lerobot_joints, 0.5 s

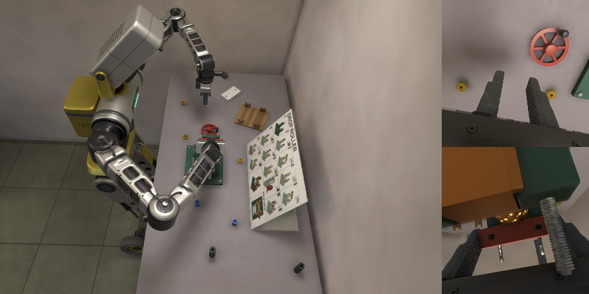R joints 85 47 -99 113 115 -36 -43, 395 -14 141, -1 78 -63, -100 -1 0, 84. L joints 108 59 -108 124 -84 83 64, 360 221 152, 0 0 -100, 2 -100 0, 29. Torso joints 444. Base. Camera 393 -799 1166, 4 59 -80, 100 2 6
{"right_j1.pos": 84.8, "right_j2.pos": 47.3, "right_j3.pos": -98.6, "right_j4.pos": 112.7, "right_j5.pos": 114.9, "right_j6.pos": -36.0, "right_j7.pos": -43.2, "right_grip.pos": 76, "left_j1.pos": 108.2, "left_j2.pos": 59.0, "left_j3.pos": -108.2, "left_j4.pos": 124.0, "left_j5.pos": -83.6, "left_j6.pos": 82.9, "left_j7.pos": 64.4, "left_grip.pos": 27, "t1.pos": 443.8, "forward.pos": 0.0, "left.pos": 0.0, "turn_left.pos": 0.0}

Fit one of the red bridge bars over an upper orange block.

{"right_j1.pos": 91.1, "right_j2.pos": 47.6, "right_j3.pos": -98.9, "right_j4.pos": 114.0, "right_j5.pos": 118.6, "right_j6.pos": -38.3, "right_j7.pos": -37.9, "right_grip.pos": 67, "left_j1.pos": 108.4, "left_j2.pos": 59.0, "left_j3.pos": -108.1, "left_j4.pos": 124.0, "left_j5.pos": -83.4, "left_j6.pos": 83.1, "left_j7.pos": 64.4, "left_grip.pos": 27, "t1.pos": 442.2, "forward.pos": 0.0, "left.pos": 0.0, "turn_left.pos": 0.0}
